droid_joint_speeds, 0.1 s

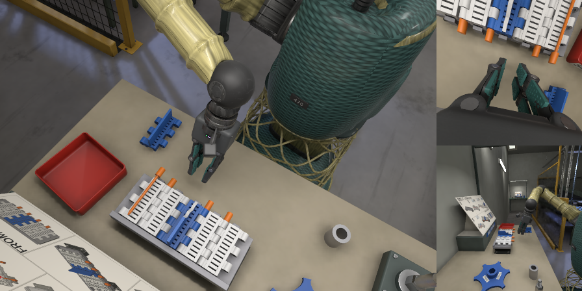R joints 132 39 68 130 100 71 77, 576 -51 84, 32 4 -95, 16 -99 1, 24. Torso joints 430. Camera 837 136 762, -42 -25 -87, -63 77 8

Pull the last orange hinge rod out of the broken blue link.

[-0.03, -0.37, 0.06, -0.14, 0.03, -0.07, 0.22, 0.78, -0.001]
